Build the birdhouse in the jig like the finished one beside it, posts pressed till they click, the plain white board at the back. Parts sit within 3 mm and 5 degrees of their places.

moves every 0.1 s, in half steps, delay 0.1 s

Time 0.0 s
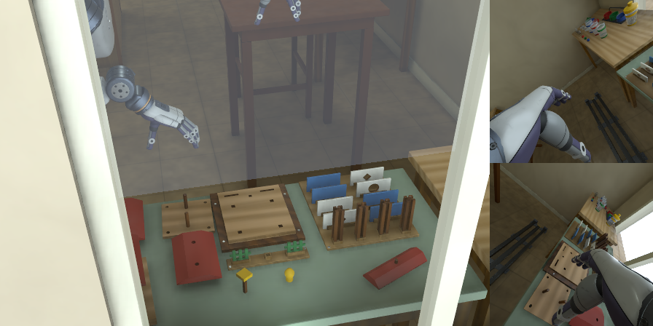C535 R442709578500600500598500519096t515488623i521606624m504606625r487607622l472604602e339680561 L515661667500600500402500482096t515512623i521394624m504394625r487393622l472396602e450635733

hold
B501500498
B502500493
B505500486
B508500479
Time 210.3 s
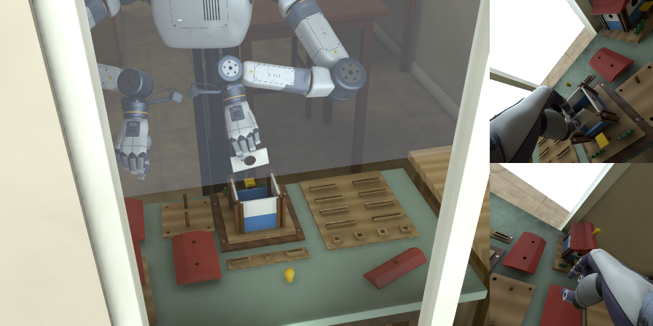C535 R427713551500600500494500400011t515528625i515565625m506543574r490540566l479539559e351658610 L488718574517598505489497599000t519462624i518445624m506457574r490460566l478461560e557685612

hold
hold
hold
L499498502498506499500
L499500502497510497500
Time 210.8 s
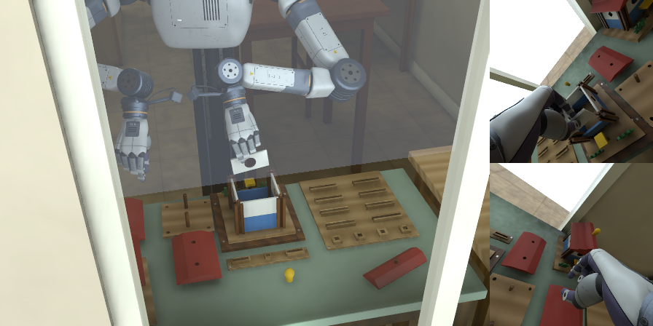C535 R427713551500600500494500400011t515528625i515565625m506543574r490540566l479539559e351658610 L488719574517598505488497599000t519462624i518445624m506457574r490460566l478461560e557685612

L500504500
L500510500498502499500
L502512501
L502514501
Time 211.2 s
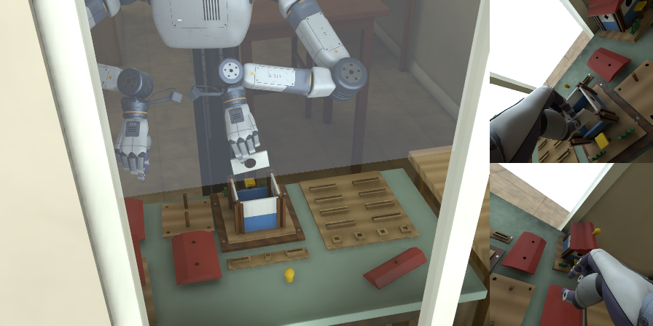C535 R427713551500600500494500400011t515528625i515565625m506543574r490540566l479539559e351658610 L488720574519598503493498600000t519462624i518445624m506457574r490460566l478461560e558685613

L500512500
L500512500
L498508499499500502500
L496504499
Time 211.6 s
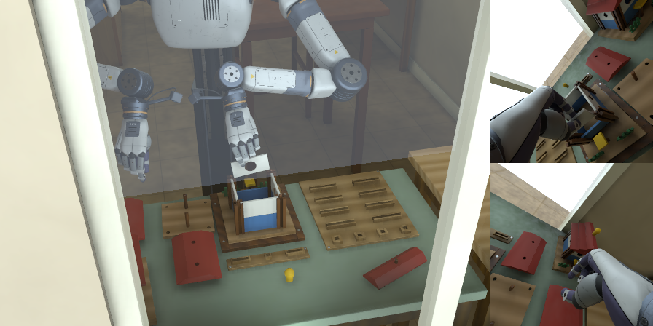C535 R427713551500600500494500400011t515528625i515565625m506543574r490540566l479539559e351658610 L488722574518598503493499600000t519462624i518445624m506457574r490460566l478461560e558686614

L498502499498500506500
L502504501497500510500
L506506502499500512500
L508508502499500512500
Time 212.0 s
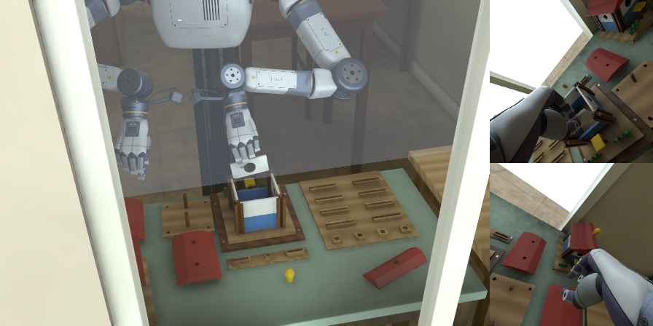C535 R427713551500600500494500400011t515528625i515565625m506543574r490540566l479539559e351658610 L487723574515599502493499600000t519462624i518445624m506457574r490460566l478461560e560686615

L508510502499500510500
L506512502498500508500
L504512501498500506500
L502512501
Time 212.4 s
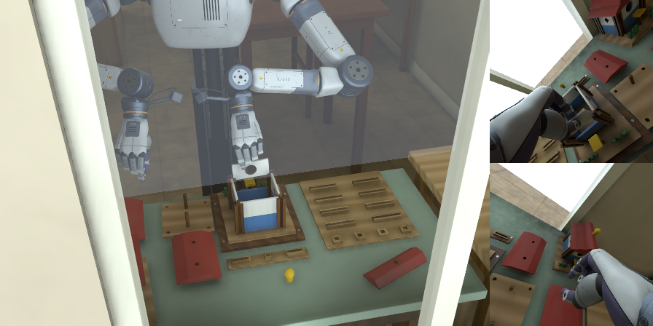C535 R427713551500600500494500400011t515528625i515565625m506543574r490540566l479539559e351658610 L489725574508600501493500600000t519462624i518445624m506457574r490460566l478461560e564686619

L502508499
hold
hold
hold
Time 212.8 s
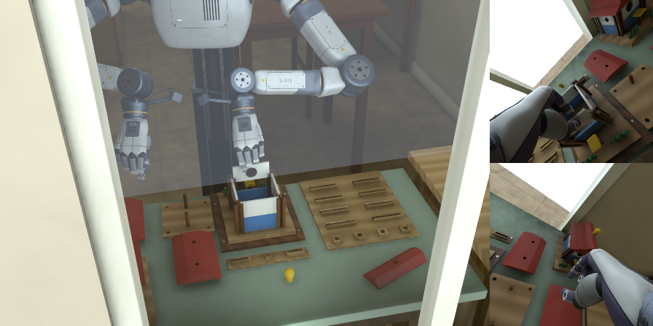C535 R427713551500600500494500400011t515528625i515565625m506543574r490540566l479539559e351658610 L489726574507600500493500600000t519462624i518445624m506457574r490460566l478461560e565686620

L500516500
L500530500
L499538502
L499532502
L500526500e501500504
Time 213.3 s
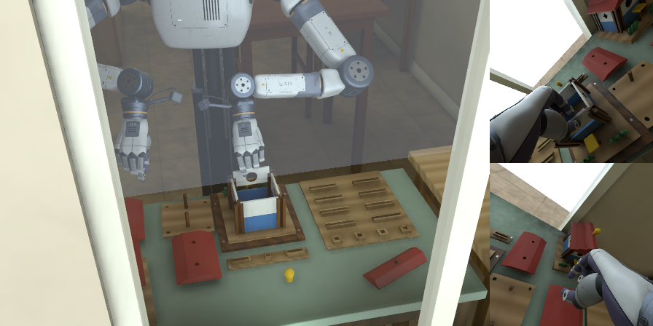C535 R427713551500600500494500400011t515528625i515565625m506543574r490540566l479539559e351658610 L489731574507600501493500600000t519462624i518445624m506457574r490460566l478461560e565687621

L500518500
L500510500
L500504500
hold
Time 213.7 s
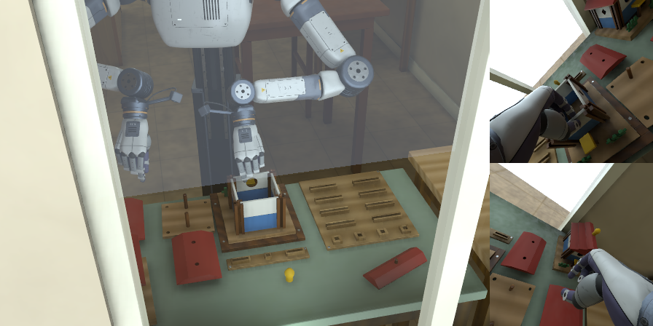C535 R427713551500600500494500400011t515528625i515565625m506543574r490540566l479539559e351658610 L489735574507600501493500600000t519462624i518445624m506457574r490460566l478461560e565687622

hold
R509514507502498486500t500489500i500512500 Lt500497499i500503499
R519530516504496472500t500477500i500524500 Lt500499500i500501500
R523542521504496462500t500467500i500533500 L500498500t500502500i500498500
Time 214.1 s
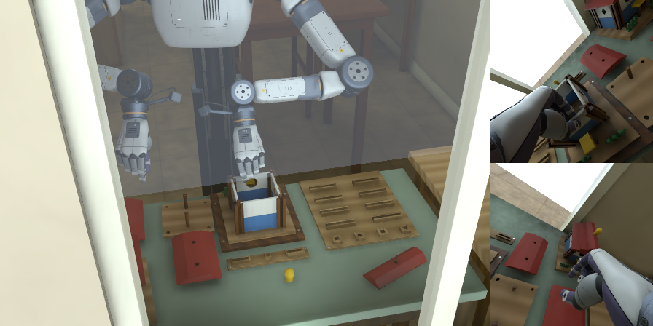C535 R428715552505600501495501400019t515523625i515571626m506543574r490540566l479539559e351658611 L489735574507600501493500600000t518462624i518445624m506457574r490460566l478461560e565688622

R527544522503496459500t500469498i500529498 L500494500t500504500i500496500
R527548522504496457500 L500488500t499508500i499493500
R527546522505494458500 L500478500t498507500i498493501
R527548522505494458500i500503499 L500462500t498505500i498496501
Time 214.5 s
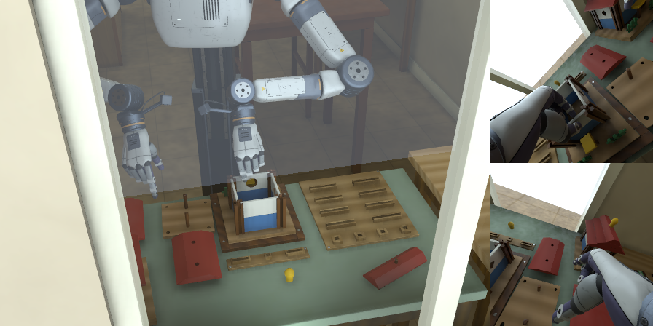C535 R434723556532595504499505400069t515489623i515603625m506543574r490540566l479539559e347665619 L489733574507600500493500600005t518468624i517439625m506457574r490460566l478461560e565687622

R529548523504496457500e488530534 L502452499t498502500
R527550522504496457500e493530531 L521454491500502500500
R527548522504496457500 L544464483499502502500t499500500i500499500
R529550523505494458500 L570474472499504502500
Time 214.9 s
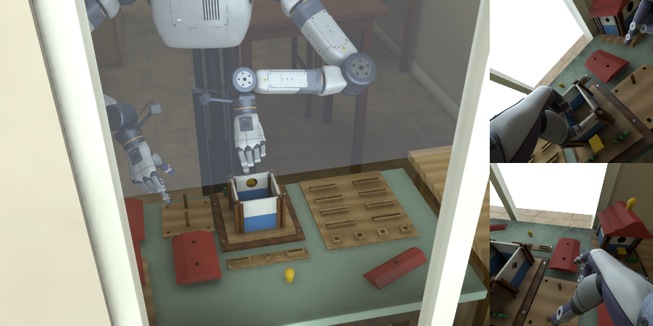C535 R440732561557582509504508400072t515488623i515606624m506543574r490540566l479539559e345671625 L491725573507600500493500600009t516471624i516436626m506457574r490460566l478461560e566685620

R531550523505494458500 L586482466501504502500
R528550518505496460500 L598486463501504502500i499500500e575432535
R522550517504496462500 L602486460499504502500
R514540510501498473500 L603486458499504502500
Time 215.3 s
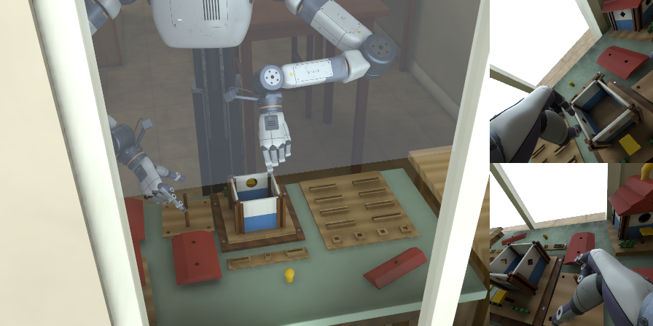C535 R447741565577563514510510401072t515488623i515606624m506543574r490540566l479539559e346677628 L508721567505600501496500600010t515471624i515436626m506457574r490460566l478461560e579675626

R507528504500498485500 L602486460499504502500
R503516503500500494500 L605486459499504504500
L602486460499506504500
R501502502 L604488460
